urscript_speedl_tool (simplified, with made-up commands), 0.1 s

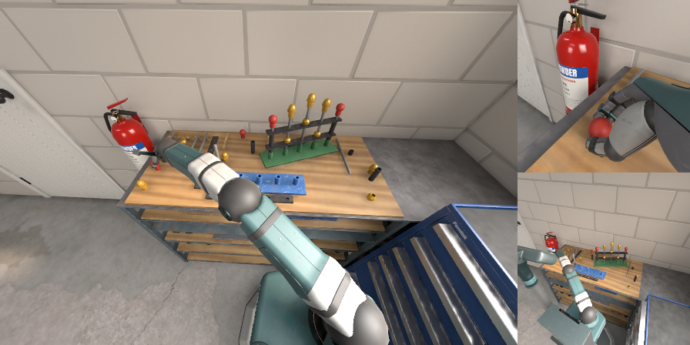R -459 549 531, -59 80 -10, -18 0 98, 22, tips 15 26 124, 24 63 125, 6 63 124. Base. Head 13 49. Camera 595, 0 75 66, 100 0 0

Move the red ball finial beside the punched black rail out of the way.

speedl(in_tool([0.000, 0.000, 0.000, 0.00, 0.00, 0.00]), a=5)
rq_move(236)
set_thumb([-0.010, -0.080, 0.020])
set_index([0.010, 0.050, 0.010])
set_middle([0.000, 0.030, 0.010])
set_base([0.000, 0.000, 0.00])
set_head([0.00, 0.00])
